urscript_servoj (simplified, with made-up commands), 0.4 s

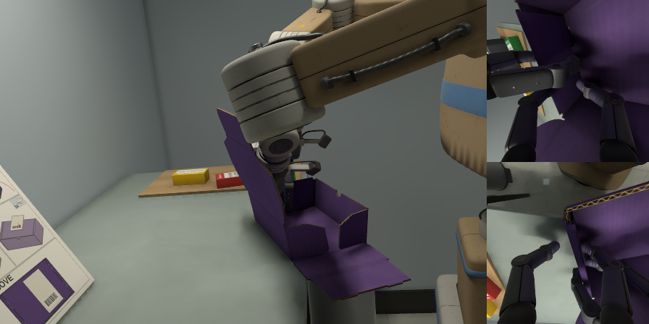R joints 99 4 -112 87 -66 3 67, 419 -86 28, 10 3 -99, -27 96 0, 32, tips 0 -21 146, 0 28 147. L joints 77 16 -95 92 -37 -18 80, 446 -46 37, 29 -61 -74, -20 71 -67, 20, tips 0 22 147, 0 -14 145. Torso joints 442. Base. Camera 175 809 344, 34 -91 -24, -94 -32 -11
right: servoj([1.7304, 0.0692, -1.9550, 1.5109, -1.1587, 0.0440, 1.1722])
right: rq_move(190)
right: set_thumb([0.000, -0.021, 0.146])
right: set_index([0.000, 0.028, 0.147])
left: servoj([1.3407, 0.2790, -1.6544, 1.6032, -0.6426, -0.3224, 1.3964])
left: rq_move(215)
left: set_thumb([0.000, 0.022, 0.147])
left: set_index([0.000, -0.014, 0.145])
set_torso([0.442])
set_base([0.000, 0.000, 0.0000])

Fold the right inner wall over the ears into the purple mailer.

right: servoj([1.7322, 0.0680, -1.9634, 1.5232, -1.1354, 0.0347, 1.0958])
right: rq_move(206)
right: set_thumb([0.000, -0.014, 0.146])
right: set_index([0.000, 0.025, 0.146])
left: servoj([1.3394, 0.2826, -1.6561, 1.6083, -0.6448, -0.3227, 1.3954])
left: rq_move(219)
left: set_index([0.000, -0.013, 0.144])
set_base([0.000, 0.000, -0.0001])
